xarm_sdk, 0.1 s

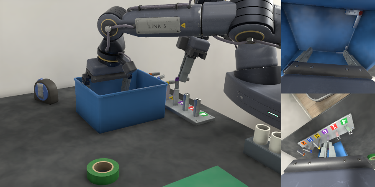R 414 -73 946, 25 -6 -97, 27 96 0, 5. L 630 -122 888, 3 -24 -97, 99 15 0, 106. Camera 884 676 1222, -39 -85 -35, -92 40 4
right.set_servo_cartesian([414.2, -73.2, 946.4, 179.7, 14.8, 164.3])
right.set_gripper_position(39)
left.set_servo_cartesian([630.2, -122.4, 888.3, -179.8, 13.8, 98.7])
left.set_gripper_position(823)

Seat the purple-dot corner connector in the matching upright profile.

right.set_servo_cartesian([414.2, -73.2, 946.6, 179.8, 14.9, 164.3])
right.set_gripper_position(3)
left.set_servo_cartesian([631.4, -122.9, 879.4, -179.9, 13.9, 98.7])
